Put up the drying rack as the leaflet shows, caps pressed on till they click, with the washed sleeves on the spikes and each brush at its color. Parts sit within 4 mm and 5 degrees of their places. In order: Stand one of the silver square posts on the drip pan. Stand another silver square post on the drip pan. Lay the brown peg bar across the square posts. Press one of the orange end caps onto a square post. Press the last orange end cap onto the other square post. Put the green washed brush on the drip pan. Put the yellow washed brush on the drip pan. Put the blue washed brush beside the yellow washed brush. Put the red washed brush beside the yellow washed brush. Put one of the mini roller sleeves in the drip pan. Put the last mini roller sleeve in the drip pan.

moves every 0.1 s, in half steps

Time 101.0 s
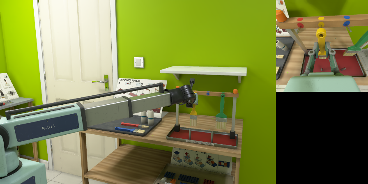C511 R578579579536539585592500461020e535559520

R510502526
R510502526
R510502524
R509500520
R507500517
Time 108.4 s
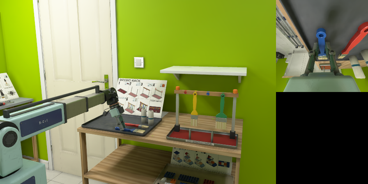C511 R475627612534593485540500591020e444574598

R503460496
R512438486506504499500
R525430474513510496500
R544436455523518496500
R557446436533524495500
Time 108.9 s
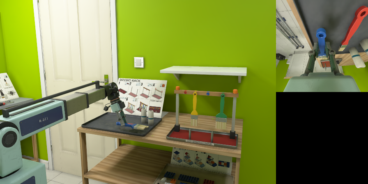C511 R478617608535593489544494590020e447565593

R569456424539528496500
R574462419541528497500
R576462419543530497500
R576462419543530497500
R576462417545530499500
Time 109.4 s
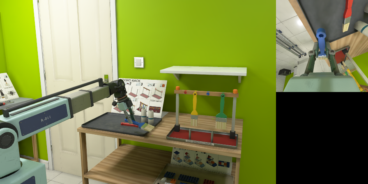C511 R492609593536593508560471575020e457559569

R578462418544530501500
R580464422544530503500
R583464428544530505500
R586466435543528507500
R589466442543528507500
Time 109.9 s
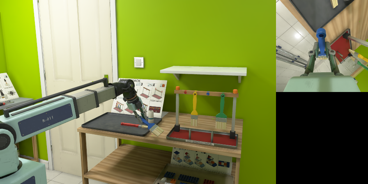C511 R507602579537589528573454550020e469555545

R593466450543528509500
R598466457543528509500
R603468466543526511500
R608470473544526513500
R610470482544526513500
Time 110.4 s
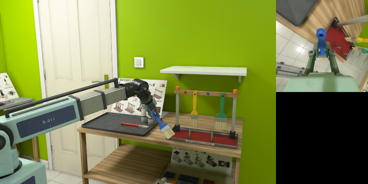C511 R526596570538581546583449521020e485554530

R614470486544524515500
R615470490544524515500
R617470491544522517500
R617470493545522520500
R617472493545522520500
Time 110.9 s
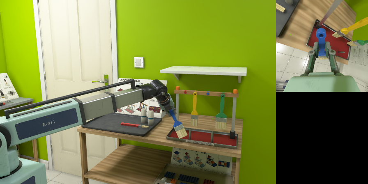C511 R548590568538569562590457493020e505554521

R617472493545520522500
R617472493543518521500
R619470491545518524500
R619470493545516524500
R617470493544516526500
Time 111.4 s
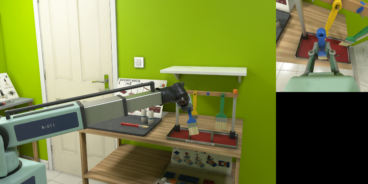C511 R569585567537555575593474473020e527557514

R613472492542514525500
R600476494537510522500
R585480498531508519500
R563486510
R543492521513504508500
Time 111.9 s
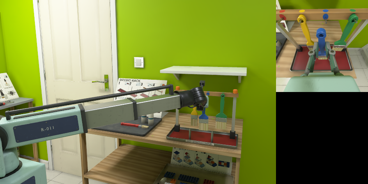C511 R590580566536539585592498462020e546560510

R523496520506502503500
hold
hold
hold
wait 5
R503498505
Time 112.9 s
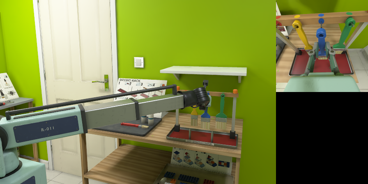C511 R593580569536538585592500461020e549560512

R507494509500502500500
R510494516
R509496520
R509500520
R509500522
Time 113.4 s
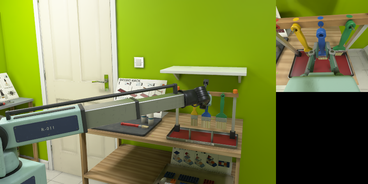C511 R594579572537538585592501460020e550559514

R508500524
R510500526
R510502526
R510502524
R509502520
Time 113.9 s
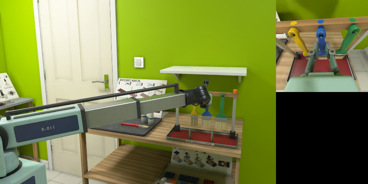C511 R596579576537538585592500460020e552560519

R508500515
R504502511
R503504507
hold
R500504500
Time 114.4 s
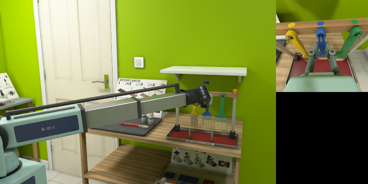C511 R597580578537538585592500460020e553560521

hold
hold
R500500500
hold
R500500500500500500518
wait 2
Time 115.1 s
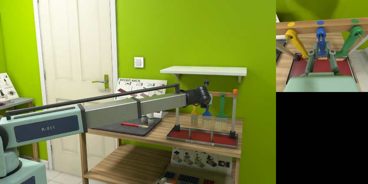C511 R597580578537538585592500460028e553560521

hold
hold
hold
hold
hold
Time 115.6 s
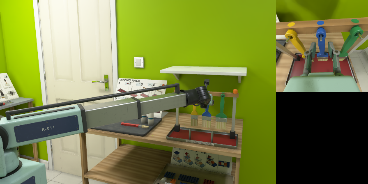C511 R597580578537538585592500460038e553560521

R493492483
R483486469
R466484462495498495500
R446490471487496490500
R420504495472494483500
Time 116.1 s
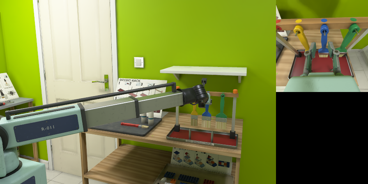C511 R592578573537540584592496461038e549558517

R395516519461490475500
R376526537452486472500
R365532547446484469500
R360534548444480469500
R358534550442478468500
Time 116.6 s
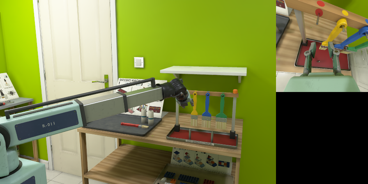C511 R567583581539558572592468476038e526554527

R356534549442476470500
R356534549442476472500
R356534551441474474500
R359534554441472476500
R360534560442470480500
